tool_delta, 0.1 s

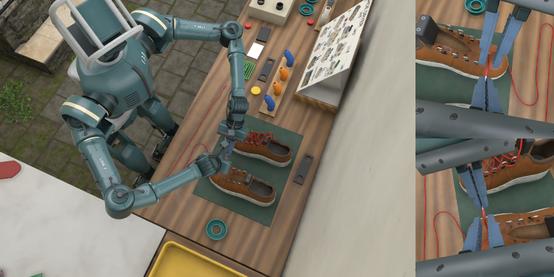R 34 1269 504, 32 83 46, 89 -10 -44, 12. L 55 1282 544, -17 83 -53, -89 10 44, 2. Base. Camera 1392, -2 90 43, 100 2 0

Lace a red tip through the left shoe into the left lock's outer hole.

R499499506500502500500 L500500500500500500498 B500500500
